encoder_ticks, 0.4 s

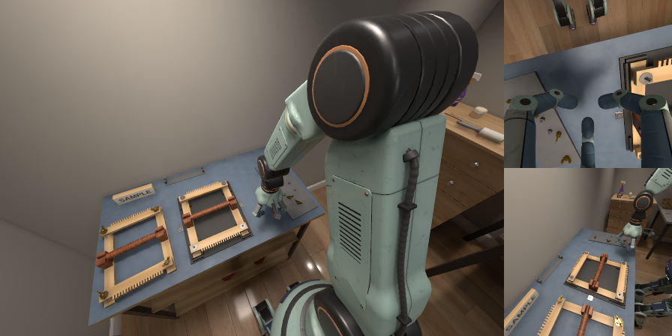R joints 4 15 133 3 24 -54, 332 -20 86, 0 1 -100, 67 74 1, 32, tips 0 -24 133, 21 12 133, -21 12 133. Torso joints 281. Base. Camera 44 177 710, 61 -28 -74, -42 -91 0
2090,2223,3561,2079,2325,1437,32,0,-24,133,21,12,133,-21,12,133,281,0,0,2048

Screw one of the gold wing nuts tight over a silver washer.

2248,2249,3519,2114,2347,766,32,0,-24,133,21,12,133,-21,12,133,281,0,0,2048
